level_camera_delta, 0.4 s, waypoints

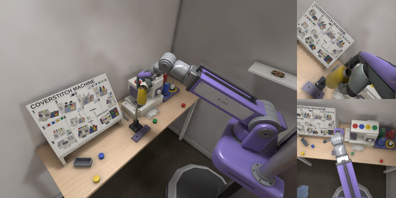R 14 537 685, 0 100 -1, -81 0 58, 45, tips 14 16 122, 23 77 123, 6 76 123, -8 29 64, -17 31 56. Base. Camera 921, 6 66 75, 100 -8 0

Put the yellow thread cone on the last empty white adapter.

R581495635500500500485t501521495i499490499m500488497r500500498l501499502 B500500500
